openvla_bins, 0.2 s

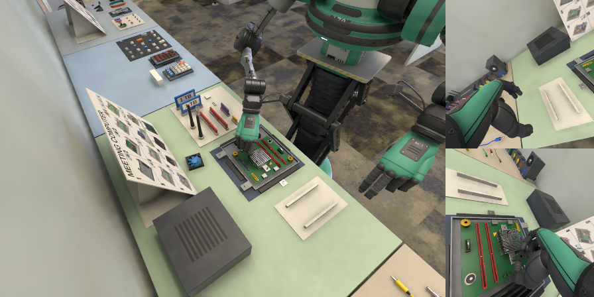R 106 0 835, 6 62 79, -21 78 -59, 15, tips 17 26 107, 17 68 108, 6 43 74, -10 40 66, -22 39 60. L 361 75 542, 4 61 79, 73 -56 39, 68, tips 16 -5 125, 23 -88 126, 6 -89 126, -10 -40 66, -21 -39 59. Base. Camera 703, -5 -61 -79

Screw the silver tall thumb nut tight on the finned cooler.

128 128 128 128 128 128 19 128 131 128 129 124 128 128 128 128 128 128 128 128 128 128 128 128 128 128 128 128 181 128 128 128 128 128 128 128 128 128 128 128 128 128 128 128 128 128 128
